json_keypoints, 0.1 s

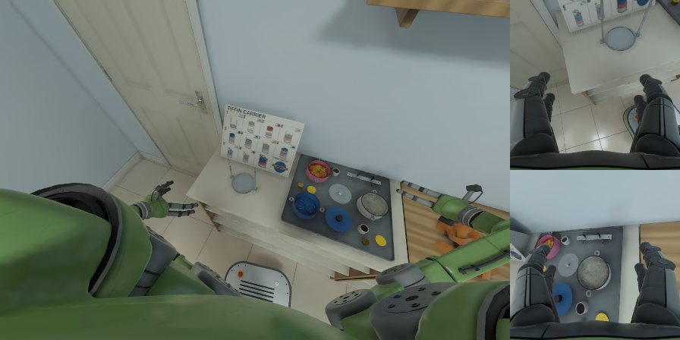R 520 -536 220, 75 20 -63, 1 -96 -29, 126, tips 18 -74 147, 18 74 147, -18 74 147, -18 -74 147. L 330 373 171, 69 -24 -68, -44 -89 -13, 126, tips 18 74 147, 18 -74 147, -18 -74 147, -18 74 147. Base. Camera 103 13 808, 55 12 -83, 21 -98 0
{"right": {"points": [429.4, -559.7, 295.2, 519.2, -466.1, 241.4, 520.5, -605.8, 198.7], "thumb": [18.4, -73.8, 146.7], "index": [18.4, 73.7, 146.7], "middle": [-18.4, 73.7, 146.7], "ring": [-18.4, -73.6, 146.7]}, "left": {"points": [247.6, 402.5, 252.8, 298.0, 308.3, 161.5, 362.4, 438.2, 180.0], "thumb": [18.4, 74.0, 146.6], "index": [18.4, -74.1, 146.5], "middle": [-18.4, -74.1, 146.5], "ring": [-18.4, 74.1, 146.5]}, "base": [0.0, 0.0, 0.000]}

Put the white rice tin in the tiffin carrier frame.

{"right": {"points": [428.4, -559.5, 295.4, 518.4, -465.9, 241.6, 519.7, -605.7, 199.1]}, "left": {"points": [247.0, 402.7, 252.8, 297.6, 308.5, 161.6, 361.9, 438.4, 180.1]}, "base": [11.5, -12.1, 0.072]}
